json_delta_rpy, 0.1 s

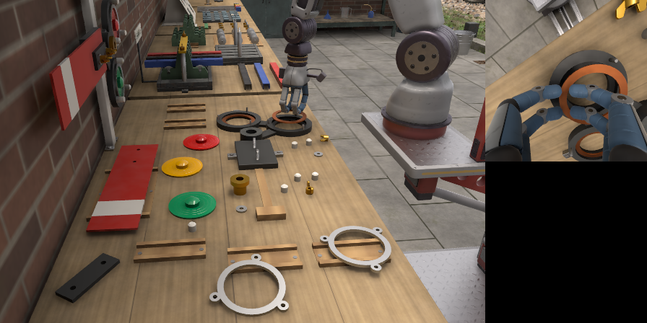R 565 -216 36, 3 2 -100, 50 86 3, 9, tips 18 -13 130, 18 12 131, -18 13 131, -18 -13 131. Base. Camera 833 1011 522, -8 -88 -47, -100 9 -1

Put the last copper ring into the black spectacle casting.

{"arm": {"position": {"x": -0.1, "y": -0.3, "z": -4.0}, "rotation": {"roll": -1.4, "pitch": 0.6, "yaw": 0.0}, "grip": 0.00}}
